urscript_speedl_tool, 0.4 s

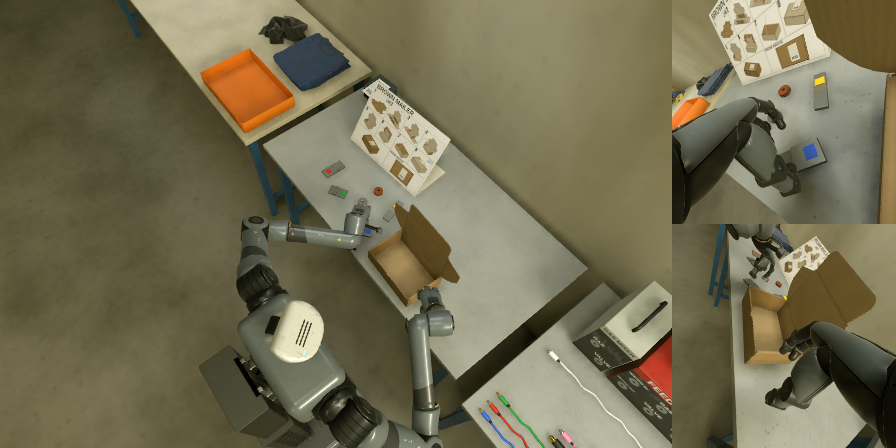R 251 1467 454, 1 100 0, 3 0 100, 62, tips 17 7 124, 27 86 125, 6 86 125, -16 86 121. L 62 1576 840, 2 100 0, -17 0 -98, 35, tips 17 -11 112, 27 -82 113, 6 -44 75, -13 -41 67. Base. Camera 2438, -3 88 47, 100 3 0

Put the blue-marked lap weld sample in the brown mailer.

speedl(in_tool([0.000, 0.000, 0.000, 0.00, 0.00, 0.00]), a=5) # right
rq_move(90) # right
set_thumb([0.000, 0.000, 0.000]) # right
set_index([0.000, 0.000, 0.000]) # right
set_middle([0.000, 0.000, 0.000]) # right
set_ring([0.000, 0.000, 0.000]) # right
speedl(in_tool([-0.014, -0.007, 0.119, -0.02, -0.03, -0.06]), a=5) # left
rq_move(162) # left
set_thumb([0.000, 0.000, 0.000]) # left
set_index([0.000, 0.000, 0.000]) # left
set_middle([0.000, 0.000, 0.000]) # left
set_ring([0.000, 0.000, 0.000]) # left
set_base([0.000, 0.000, 0.000])
